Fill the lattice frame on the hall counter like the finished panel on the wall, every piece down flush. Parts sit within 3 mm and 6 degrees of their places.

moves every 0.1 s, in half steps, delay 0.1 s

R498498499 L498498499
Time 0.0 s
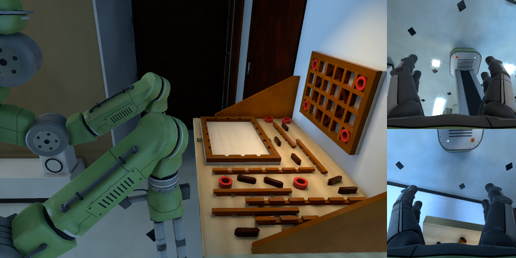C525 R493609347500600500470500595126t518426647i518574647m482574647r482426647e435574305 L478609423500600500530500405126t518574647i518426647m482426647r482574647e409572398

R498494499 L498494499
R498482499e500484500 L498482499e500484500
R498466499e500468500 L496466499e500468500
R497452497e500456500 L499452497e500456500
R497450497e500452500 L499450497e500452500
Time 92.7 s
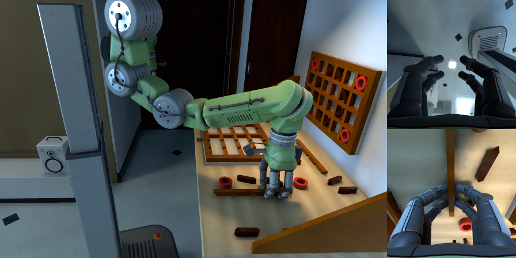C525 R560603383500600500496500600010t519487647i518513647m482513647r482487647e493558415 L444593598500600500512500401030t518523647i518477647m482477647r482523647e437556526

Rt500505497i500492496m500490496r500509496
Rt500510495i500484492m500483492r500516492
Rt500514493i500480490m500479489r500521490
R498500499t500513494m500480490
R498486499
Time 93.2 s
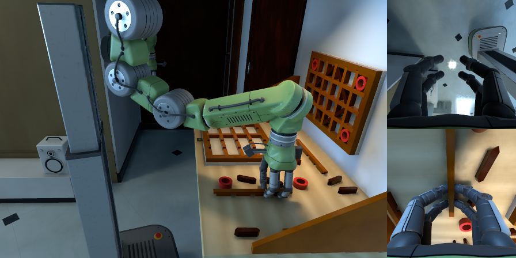C525 R560603383500600500496500600007t519489646i518511646m482511646r482488646e493558415 L444593598500600500512500401030t518523647i518477647m482477647r482523647e437556526

R498462501
R497450511
R496456528
R497470551
R498482576e484486528 Le500502500
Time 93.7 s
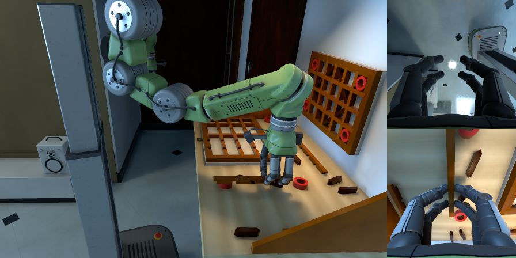C525 R560594387500600500496500600006t519489646i518511646m482511646r482488646e492554415 L444593598500600500512500401030t518523647i518477647m482477647r482523647e437556526

R497492591e480490531
R496498595
R495500594
R497500591
R497500593
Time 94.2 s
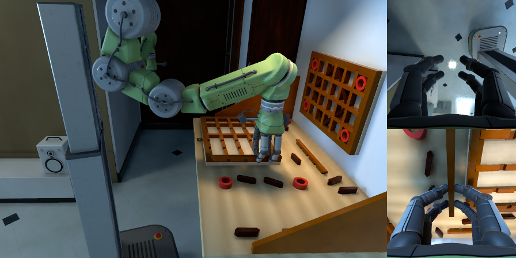C525 R560593411500600499496501600006t519489646i518511646m482511646r482488646e487553423 L444593598500600500512500401030t518523647i518477647m482477647r482523647e437556526

R497500593
R497502585
R497506572
R498508549
R498508520
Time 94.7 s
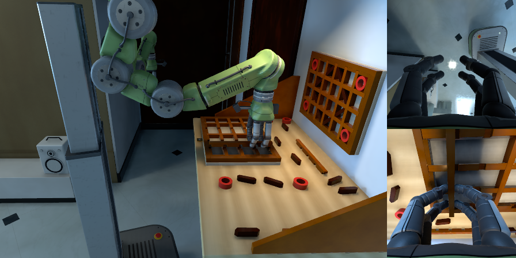C525 R559594434500600500496500600006t519489646i518511646m482511646r482488646e486555428 L444593598500600500512500401030t518523647i518477647m482477647r482523647e437556526

R498506501
hold
hold
Re498482501
hold
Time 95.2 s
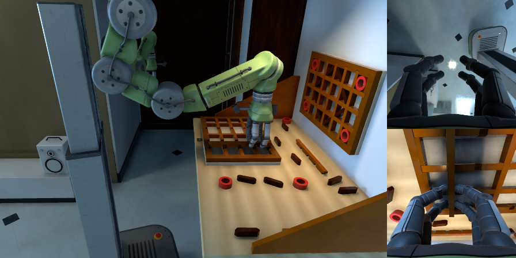C525 R560595435500600500496500600006t519489646i518511646m482511646r482488646e486557429 L444593598500600500512500401030t518523647i518477647m482477647r482523647e437556526

hold
hold
R498502499500498500500
R498508499
R500512500500498500500
R500514500
